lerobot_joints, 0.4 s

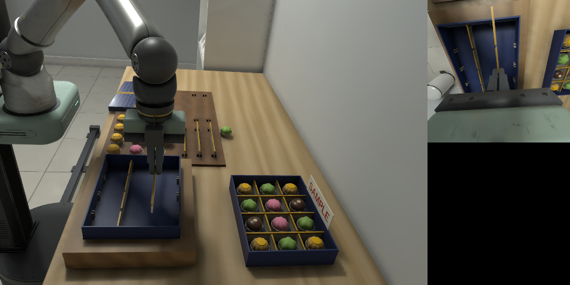R joints 30 43 -31 74 22 69 29, 454 -457 113, 0 0 -100, 100 0 0, 2. Torso joints 447. Base. Camera 489 -1022 528, 12 84 -52, 99 -9 8
{"j1.pos": 29.7, "j2.pos": 43.0, "j3.pos": -30.9, "j4.pos": 73.7, "j5.pos": 21.9, "j6.pos": 69.1, "j7.pos": 28.5, "grip.pos": 2, "t1.pos": 446.7, "forward.pos": 0.0, "left.pos": 0.0, "turn_left.pos": 0.0}

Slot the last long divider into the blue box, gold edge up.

{"j1.pos": 30.0, "j2.pos": 44.7, "j3.pos": -32.0, "j4.pos": 73.3, "j5.pos": 23.5, "j6.pos": 68.3, "j7.pos": 27.1, "grip.pos": 0, "t1.pos": 446.4, "forward.pos": 0.0, "left.pos": 0.0, "turn_left.pos": 0.0}
